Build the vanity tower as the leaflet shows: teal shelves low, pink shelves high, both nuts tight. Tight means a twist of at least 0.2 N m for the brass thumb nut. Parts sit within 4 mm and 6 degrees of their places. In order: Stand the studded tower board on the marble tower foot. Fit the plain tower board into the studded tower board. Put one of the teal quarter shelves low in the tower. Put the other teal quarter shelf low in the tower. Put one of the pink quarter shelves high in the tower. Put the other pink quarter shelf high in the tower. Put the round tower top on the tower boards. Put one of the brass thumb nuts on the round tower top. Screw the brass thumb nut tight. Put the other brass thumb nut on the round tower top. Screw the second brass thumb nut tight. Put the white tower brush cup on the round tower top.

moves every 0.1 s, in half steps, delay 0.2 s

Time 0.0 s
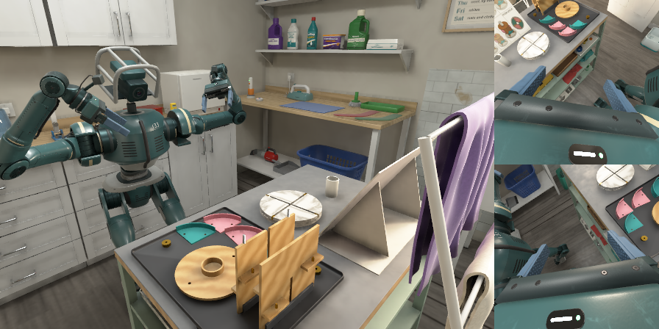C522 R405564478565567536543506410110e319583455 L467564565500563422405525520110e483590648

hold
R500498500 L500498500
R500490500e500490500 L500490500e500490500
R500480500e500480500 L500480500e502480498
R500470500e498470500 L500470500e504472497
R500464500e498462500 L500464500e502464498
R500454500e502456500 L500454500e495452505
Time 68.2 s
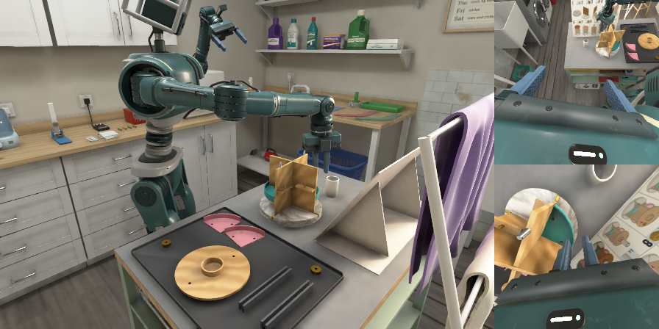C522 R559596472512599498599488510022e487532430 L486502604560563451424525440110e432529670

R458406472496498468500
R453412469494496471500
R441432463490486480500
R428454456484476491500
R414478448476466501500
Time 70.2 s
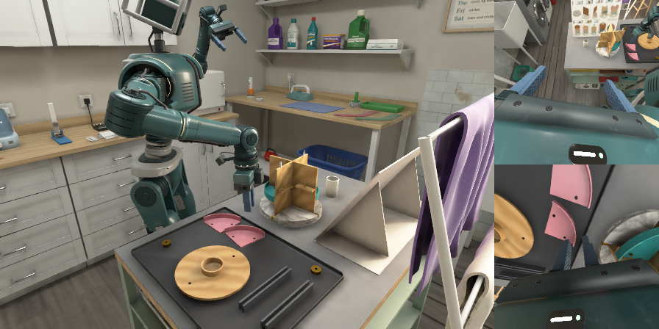C522 R500620441503600499519500598022e442536402 L486502604560563451424525439110e432529670

hold
R500504500
hold
R500500500
hold
R500504502
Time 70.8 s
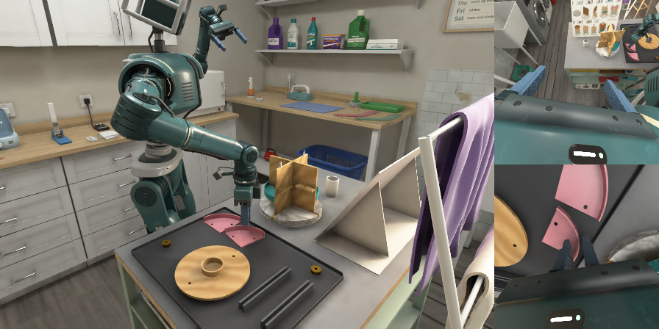C522 R499627440500600500513500599022e444537402 L486502604560563451424525440110e432529670

R500512502
R498524502
R496530503502500502500
R498526502
R500518502
R500510500
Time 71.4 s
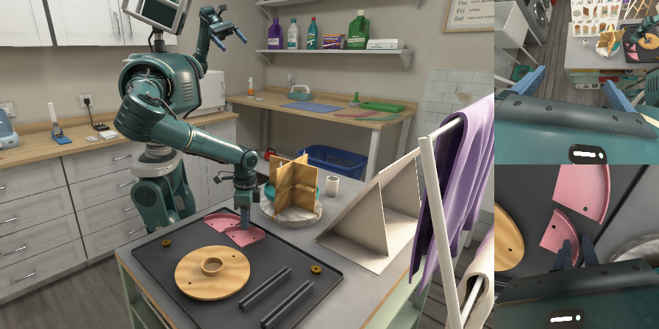C522 R499632441499600501513499599022e446538403 L486502604560563451424525440110e432529670

hold
R500500500
R500500500500500500478
hold
hold
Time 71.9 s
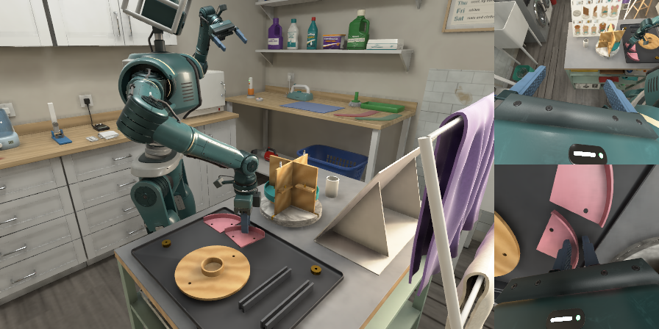C522 R499633441499600501513499599022e447539403 L486502604560563451424525440110e432529670

hold
hold
hold
R500488500
R500474502
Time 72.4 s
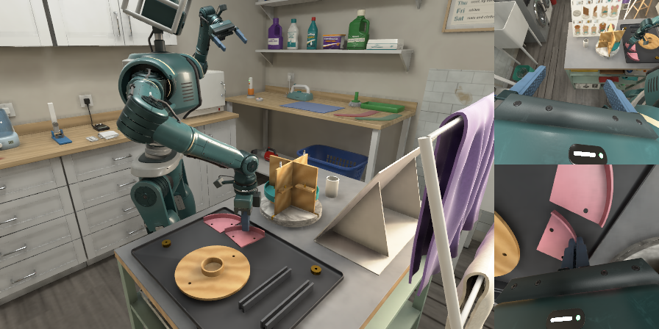C522 R499633441499600501513499599002e447539403 L486502604560563451424525440110e432529670

R503452505499500496500
R506432509497498495500
R514412518496496489500
R520400527497494484500
R523392532496494480500
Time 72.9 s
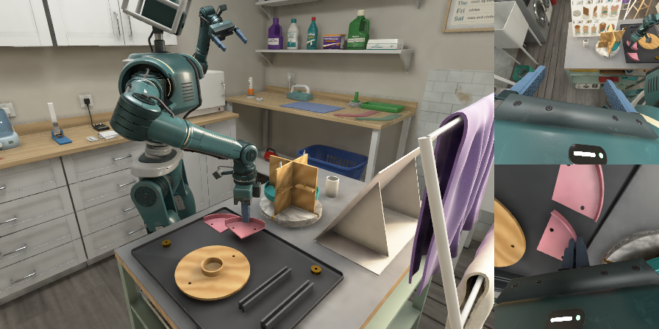C522 R500622442503600499512500599002e442536402 L486502604560563451424525440110e432529670

R525390534494492479500
R525390534494492479500
R528390535494492479500
R526390538494494479500e520476506
R526394540494494481500e532472508
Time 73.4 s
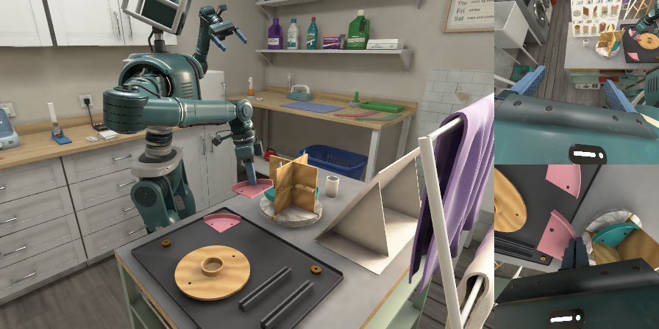C522 R506593451521598495506503600002e440532402 L486502604560563451424525440110e432529670

R533410550496492489500e557466517
R538434564498492498500e582460530
R545464581500492512500
R548486594502494522500
R549500602504494528500
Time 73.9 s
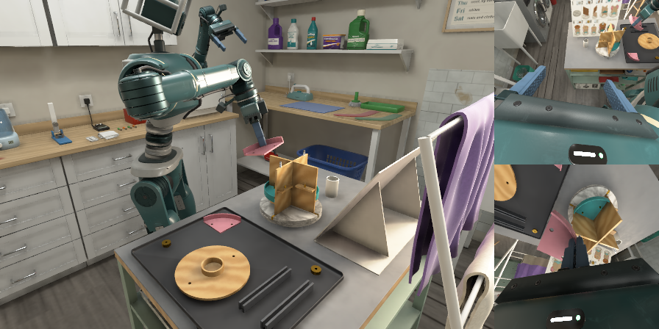C522 R515570464531595493500507600002e458523408 L486502604560563451424525440110e432529670

R552502604506492527500
R549508600508492527500
R545516591507492523500
R535544570506494517500e556514566
R526570550502498512500e538524547
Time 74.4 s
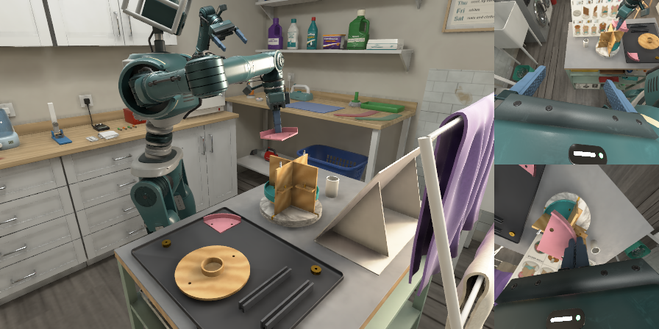C522 R528570490507600499493502600002e485519430 L486502604560563451424525439110e432529670

R518592527
R511602512
R506592499
R504572491
R503546487
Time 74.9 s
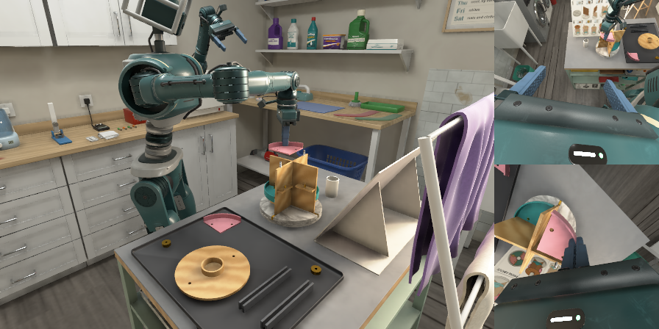C522 R533591500499600500491500600002e492529438 L486502604560563451424525440110e432529670

R502526487
R501510494
hold
R500500500
hold
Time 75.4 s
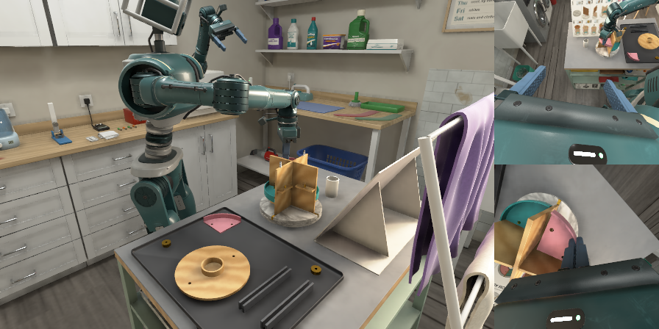C522 R534600498500600500491500600002e492532437 L486502604560563451424525440110e432529670

hold
R502500498
R503502493
R504504489
R503506487
R503506487
R504506489
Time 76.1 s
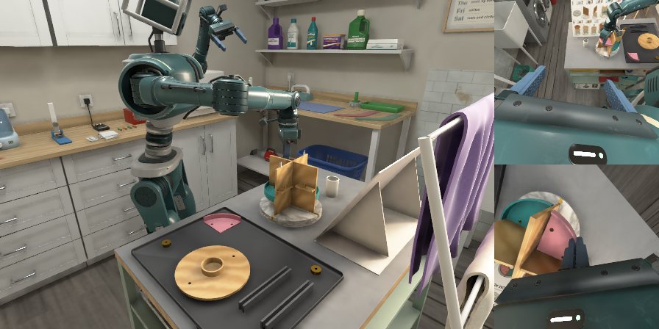C522 R534601496499600500491500600002e491532436 L486502604560563451424525440110e432529670

R503506493
R500510498
R500514500
R500518500
R500516500
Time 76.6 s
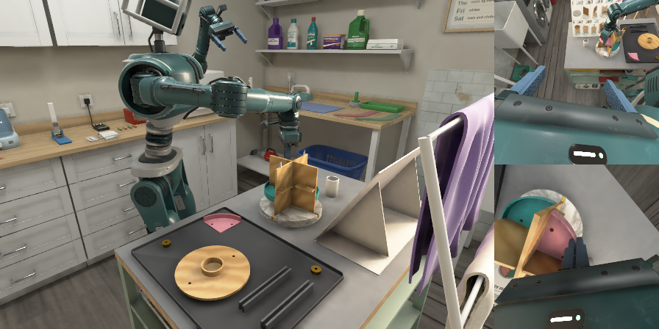C522 R535603494500600500491500600002e491534435 L486502604560563451424525440110e432529670

R500512500
hold
hold
hold
R500500500500500500520
hold
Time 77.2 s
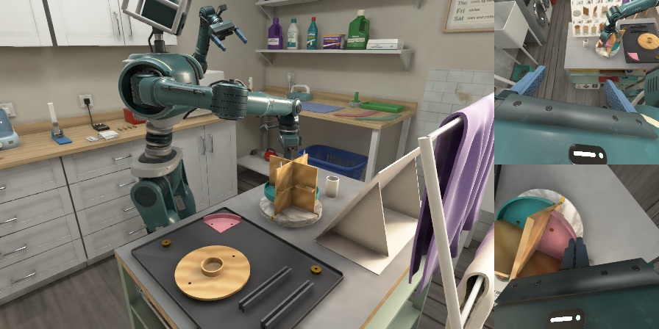C522 R535606494499600500491500600002e491535435 L486502604560563451424525440110e432529670

hold
hold
hold
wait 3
R500490500
R500478500
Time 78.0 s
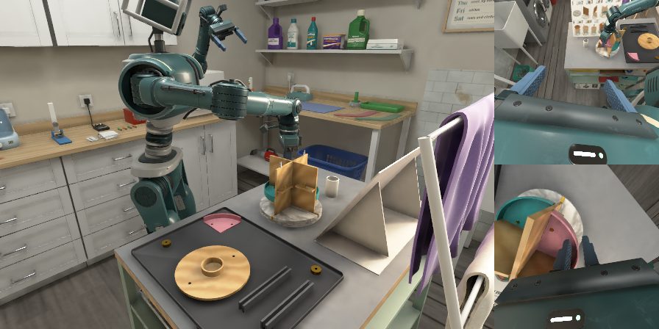C522 R535606494500600500491500600022e491535435 L486502604560563451424525440110e432529670

R499460506
R494448511500500498500
R481440508500500492500e489462486
R466438493501502485500e475460468
R449434472502502479500e451466441
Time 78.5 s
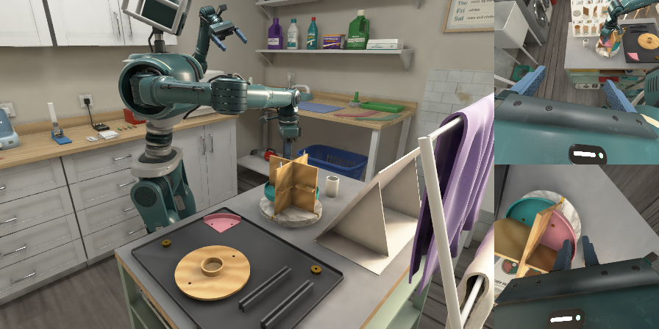C522 R533595496502600500491500600022e490529434 L486502604560563451424525440110e432529670

R439430453501502473500
R433430442500502469500
R431432441500504469500
R432450445501504475500
R434480446501502485500
